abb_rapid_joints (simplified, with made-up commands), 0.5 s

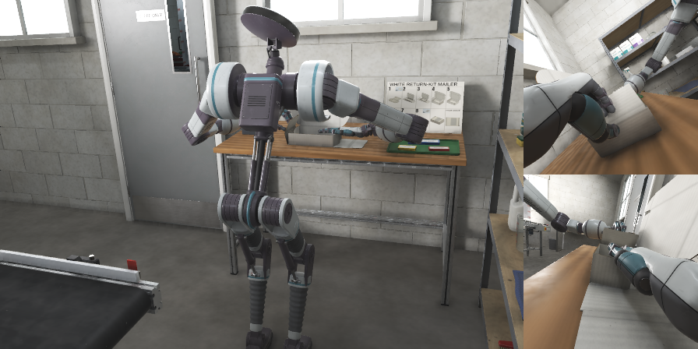R joints 81 46 -66 80 138 -62 -65, 704 -129 804, -29 54 -79, 28 84 47, 36, tips 72 128 92, 38 178 119, 6 191 125. L joints 72 42 -41 76 139 -74 -85, 752 161 910, -2 -75 -66, 1 66 -75, 28, tips 21 -34 154, 29 -82 155, 6 -83 154. Torso joints 414. Base. Camera -1723 -639 1519, 88 34 -33, 34 -94 -5
T_ROB_R: MoveAbsJ [80.9,46.3,-66.4,79.7,137.8,-61.9,-65.5], v10, fine, tool0;
T_ROB_R: g_MoveTo 36.1;
T_ROB_R: Set_thumb [72.2,127.8,91.7];
T_ROB_R: Set_index [37.7,177.6,119.2];
T_ROB_R: Set_middle [6.1,191.0,124.6];
T_ROB_L: MoveAbsJ [72.2,41.8,-40.7,76.1,139.4,-73.7,-84.7], v10, fine, tool0;
T_ROB_L: g_MoveTo 28.2;
T_ROB_L: Set_thumb [21.5,-33.5,153.6];
T_ROB_L: Set_index [29.4,-81.8,154.6];
T_ROB_L: Set_middle [6.0,-82.5,154.0];
Set_torso [413.9];
Set_base [0.0,0.0,0.0];

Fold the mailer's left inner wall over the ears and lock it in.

T_ROB_R: MoveAbsJ [80.6,46.1,-66.5,79.2,137.8,-62.0,-65.7], v10, fine, tool0;
T_ROB_R: g_MoveTo 33.1;
T_ROB_R: Set_thumb [68.3,128.5,92.7];
T_ROB_R: Set_middle [6.4,190.1,125.1];
T_ROB_L: MoveAbsJ [79.5,42.8,-49.6,84.1,123.0,-67.2,-71.6], v100, fine, tool0;
T_ROB_L: g_MoveTo 28.5;
T_ROB_L: Set_thumb [21.5,-33.6,153.6];
T_ROB_L: Set_index [30.4,-82.4,154.5];
Set_base [0.1,0.0,0.0];
